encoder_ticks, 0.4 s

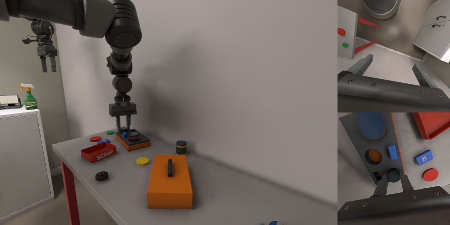R joints 91 21 -115 84 -61 4 87, 573 -183 47, 3 7 -100, -92 40 0, 32. L joints 129 39 -117 113 -78 27 160, 478 290 316, 0 0 -100, 0 100 0, 110. Torso joints 688. Base. Camera 107 -760 289, 80 55 -22, 57 -82 1
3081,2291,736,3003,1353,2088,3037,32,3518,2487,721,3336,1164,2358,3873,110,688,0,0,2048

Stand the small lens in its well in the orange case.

3078,2289,736,2999,1355,2088,3035,47,3518,2487,721,3335,1164,2358,3872,110,688,0,0,2048
